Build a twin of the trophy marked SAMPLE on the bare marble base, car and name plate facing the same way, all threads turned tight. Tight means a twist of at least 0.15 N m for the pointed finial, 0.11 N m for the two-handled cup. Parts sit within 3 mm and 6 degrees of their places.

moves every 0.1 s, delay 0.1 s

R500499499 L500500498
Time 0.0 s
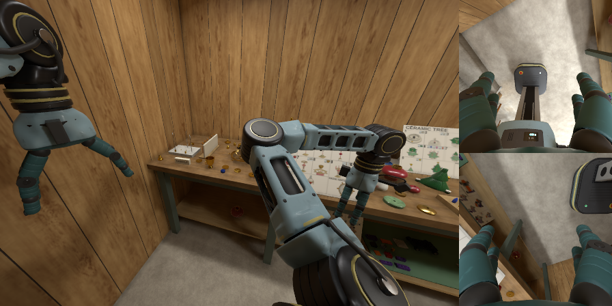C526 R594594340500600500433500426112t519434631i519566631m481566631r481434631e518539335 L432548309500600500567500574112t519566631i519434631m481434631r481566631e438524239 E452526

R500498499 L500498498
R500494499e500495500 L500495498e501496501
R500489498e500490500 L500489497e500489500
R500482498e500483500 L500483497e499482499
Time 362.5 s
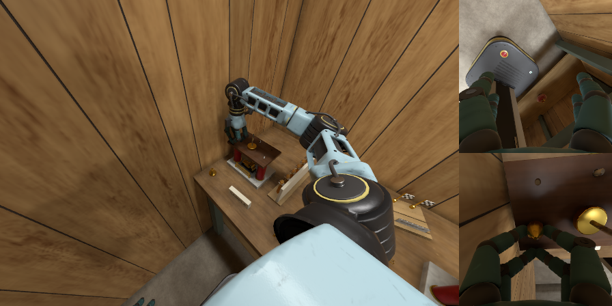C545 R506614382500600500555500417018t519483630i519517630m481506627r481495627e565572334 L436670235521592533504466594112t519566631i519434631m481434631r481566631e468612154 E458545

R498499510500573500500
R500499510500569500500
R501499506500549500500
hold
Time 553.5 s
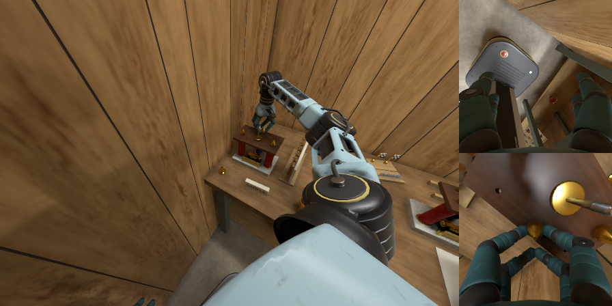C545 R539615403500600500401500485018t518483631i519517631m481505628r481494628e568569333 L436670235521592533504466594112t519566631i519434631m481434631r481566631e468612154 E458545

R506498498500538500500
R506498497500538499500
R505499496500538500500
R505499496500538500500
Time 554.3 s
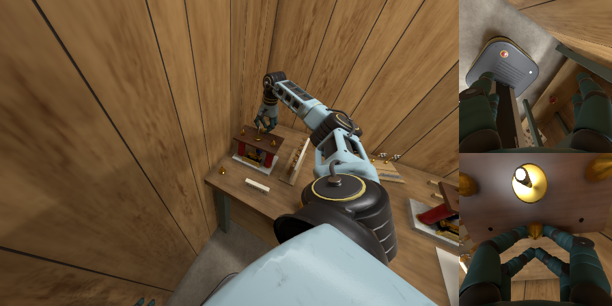C545 R543615402500600500423500564018t518483631i519517631m481505628r481494628e571569332 L436670235521592533504466594112t519566631i519434631m481434631r481566631e468612154 E458545

hold
R500499498500500500500
hold
hold
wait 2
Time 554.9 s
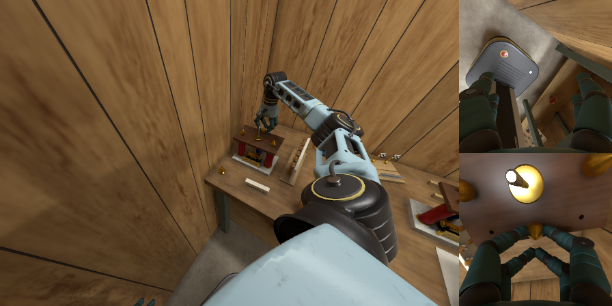C545 R543615402500600500426500567018t518483631i519517631m481505628r481494628e572569331 L436670235521592533504466594112t519566631i519434631m481434631r481566631e468612154 E458545

R499499499500493500500t501513495i500479491m500488493r500512493
R498498500500484500500t500504499i500494498m500496498r500504498
R495498501500468500500t500499500i500501500m500501500r500499500
R493499502500454500500t500496500i500503500m500503500r500497500
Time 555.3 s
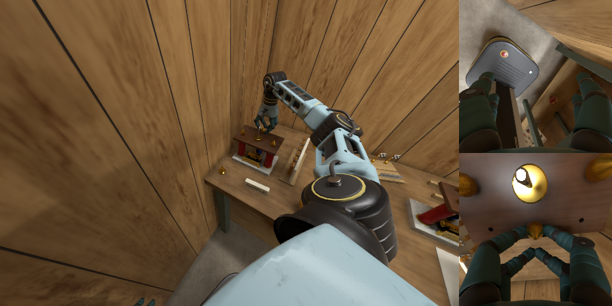C545 R543615402500600500419500558019t518482631i519518631m481505628r481493628e571569331 L436670235521592533504466594112t519566631i519434631m481434631r481566631e468612154 E458545

R491499502501443500500t500495500i500505500m500507501r500494501
R490499501501439500500t500493500i500507500m500513502r500488502
R490498499501437500500t500497500i500504500m500513502r500488502
R491498497500441500500i500501500m500511502r500490502
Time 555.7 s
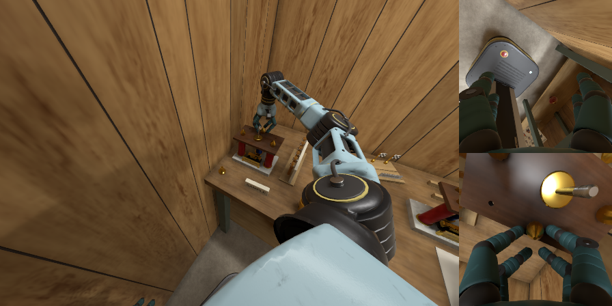C545 R540615403500600500400500499031t518476631i519523631m481514629r481485629e569569333 L436670235521592533504466594112t519566631i519434631m481434631r481566631e468612154 E458545

R493499496500457500500t501501500r500494501
R496499497m500504501
hold
hold
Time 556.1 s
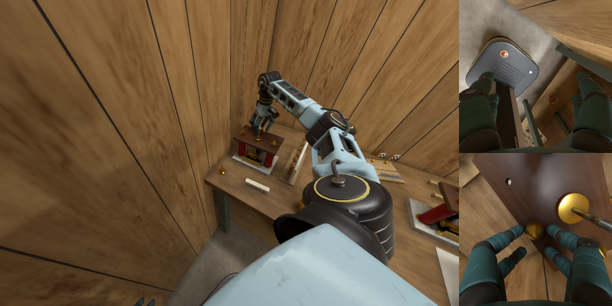C545 R538614403500600500411500454031t519476631i519524631m481522631r481478631e568569333 L436670235521592533504466594112t519566631i519434631m481434631r481566631e468612154 E458545

Rr500499500
hold
Rt500505500i500494500m500495500r500504500
hold
R501499499t500505500i500494500m500495500
Rt500505500i500494500m500495500r500504500
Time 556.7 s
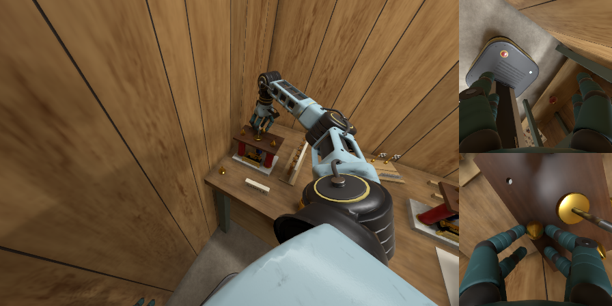C545 R538614403500600500411500454024t519480631i519520631m481520631r481480631e568569333 L436670235521592533504466594112t519566631i519434631m481434631r481566631e468612154 E458545

Rt500499500i500499500m500495500r500504501
Rt500499500m500495500r500504500
Rm500495500r500504500
Rm500496500r500505500
